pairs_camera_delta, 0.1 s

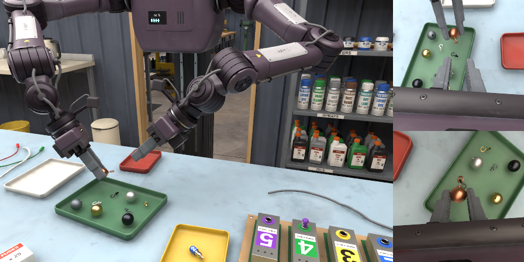R -230 98 679, 52 81 26, 23 16 -96, 24. L -131 53 663, -73 62 28, 24 -15 96, 22. Base. Camera 407, 0 -93 -37

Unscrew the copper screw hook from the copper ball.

R: position x=-12 y=-7 z=-5 rotation rx=+1.7 ry=+5.3 rz=-14.1 grip=-24 | L: position x=-8 y=+0 z=-1 rotation rx=-14.3 ry=+11.4 rz=+7.1 | base forward=+0 left=+0 turn_left=+0.0
